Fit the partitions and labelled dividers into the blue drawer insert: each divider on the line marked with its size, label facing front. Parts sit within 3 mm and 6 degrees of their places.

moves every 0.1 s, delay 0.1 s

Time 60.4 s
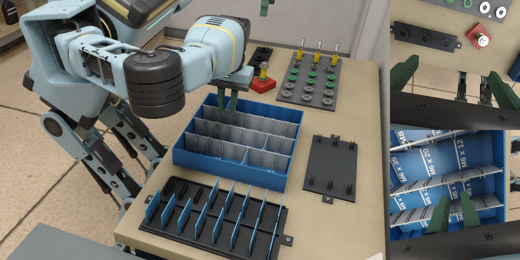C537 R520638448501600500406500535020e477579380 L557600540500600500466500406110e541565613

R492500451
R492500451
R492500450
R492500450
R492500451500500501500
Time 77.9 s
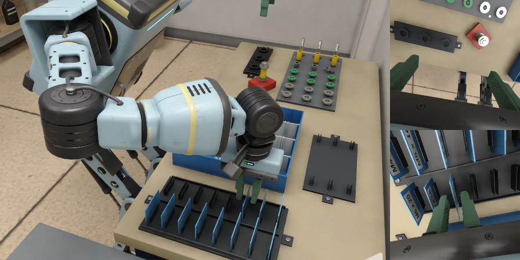C537 R529648386500600500406500534020e453586369 L557600540500600500466500406110e541566612

R500502500
hold
hold
R500500500500500500480
hold
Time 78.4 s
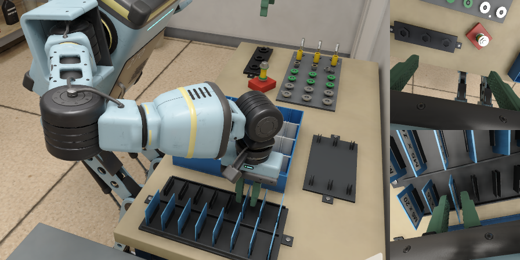C537 R529649386500600500406500534017e453587369 L557600540500600500466500406110e541566612

hold
hold
R500495500
R500488500
R500476501
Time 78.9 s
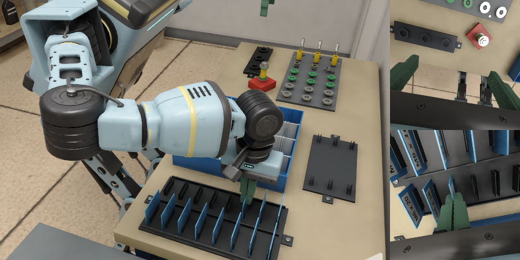C537 R529647386500600500406500535001e453586369 L557600540500600500466500406110e541566612

R501464502
R504463508e505485504
R510473518e515485506
R516485529
R521494538
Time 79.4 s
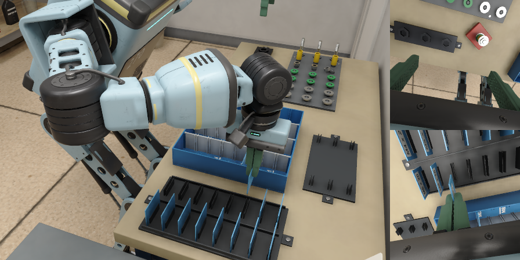C537 R533632393501600500406501535001e458580371 L557600540500600500466500406110e541566612

R523499542
R523500543
R523500544e533494518
R523500543
R523500543
